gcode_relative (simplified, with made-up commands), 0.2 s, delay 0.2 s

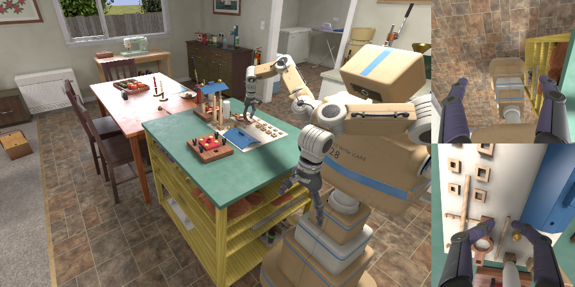R -24 -727 88, 1 0 -100, 98 22 1, 29, tips 0 -23 146, 0 22 147. L 408 42 216, 0 0 -100, 0 -100 0, 126, tips 0 75 146, 0 -74 147. Base. Camera 892 342 768, -44 -72 -53, -85 53 -2

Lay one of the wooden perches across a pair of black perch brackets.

T1 G91 G1 X-31.4 Y-8.2 Z-10.8 A0.0 B0.1 C-4.1 S29.2
